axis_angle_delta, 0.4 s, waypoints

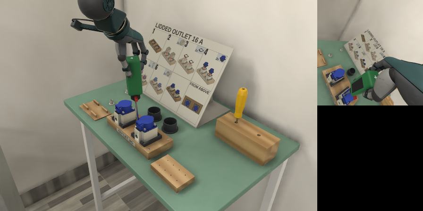R 306 -428 271, -2 -5 -100, 52 -85 3, 38, tips 7 21 123, 24 73 126, 6 76 125. Base. Camera -371 -174 608, 75 -38 -54, -44 -90 1

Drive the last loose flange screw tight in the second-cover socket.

position: -0.1 -0.1 0.6; rotation: 0.13 -0.52 -0.84 1.3; gripper: 2.3; thumb: 0.9 3.9 -1.4; index: -0.4 -2.5 -0.8; middle: 0.1 -1.7 -0.5
base: 0.0 0.0 0.0
